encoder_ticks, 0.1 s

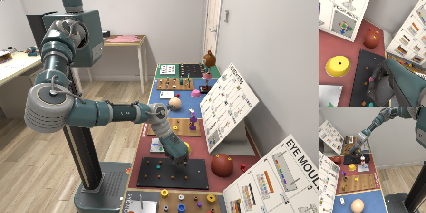R joints 44 70 -75 107 36 -59 77, 468 -321 32, -15 6 -99, 91 -39 -16, 1, tips 18 34 107, 19 56 108, 7 44 67, -10 42 59, -21 41 54. Torso joints 754. Base. Camera 473 -872 615, -8 85 -52, 100 8 -4
2549,2839,1195,3267,2458,1379,2926,1,18,34,107,19,56,108,7,44,67,-10,42,59,-21,41,54,754,0,0,2048

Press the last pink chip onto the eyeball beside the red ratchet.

2506,2835,1173,3307,2282,1365,3108,0,18,37,105,19,54,107,7,44,67,-11,42,59,-21,41,54,754,0,0,2048
